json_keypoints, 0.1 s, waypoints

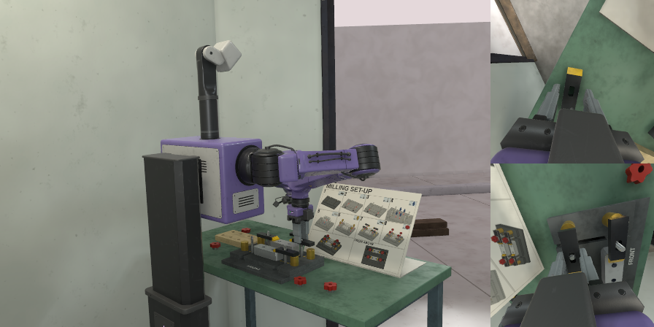R 374 -103 101, 0 0 -100, -100 0 0, 30. L 648 132 33, 7 -19 -98, -94 -34 0, 48. Base. Camera -893 -1189 613, 67 73 -13, 73 -68 -4
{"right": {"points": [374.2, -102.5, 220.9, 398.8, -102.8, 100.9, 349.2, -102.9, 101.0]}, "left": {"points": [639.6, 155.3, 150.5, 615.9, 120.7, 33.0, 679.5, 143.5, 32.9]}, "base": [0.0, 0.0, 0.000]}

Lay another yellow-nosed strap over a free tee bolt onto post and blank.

{"right": {"points": [373.8, -104.3, 211.9, 393.4, -103.6, 91.9, 354.0, -103.8, 91.9]}, "left": {"points": [639.7, 155.4, 139.4, 616.1, 120.9, 22.0, 679.7, 143.7, 21.9]}, "base": [0.1, 0.0, -0.001]}
